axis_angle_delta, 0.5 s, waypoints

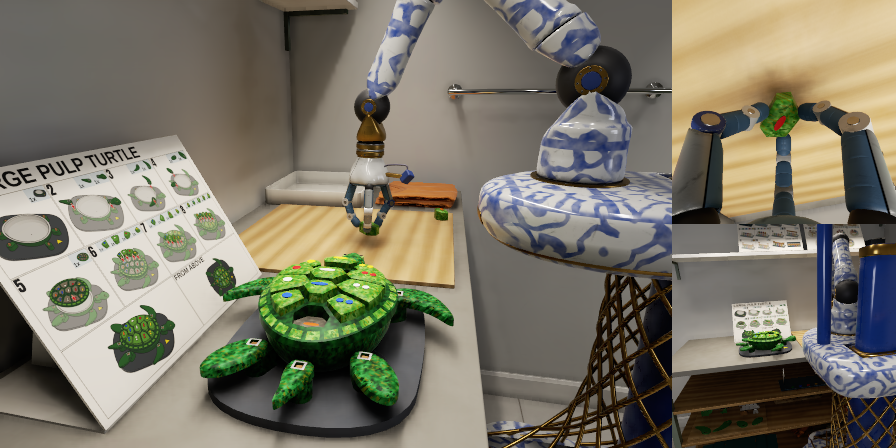R 456 -68 854, 3 2 -100, 77 64 3, 35, tips 0 -26 146, 22 13 145, -22 12 146. Base. Camera 301 887 1149, 22 -93 -29, -97 -23 -1

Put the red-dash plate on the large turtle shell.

position: -0.4 11.0 4.1; rotation: -0.01 0.02 1.00 13.2; gripper: 2.0; thumb: 0.0 0.6 -0.2; index: -0.6 -0.3 -0.3; middle: 0.8 -0.4 -0.2
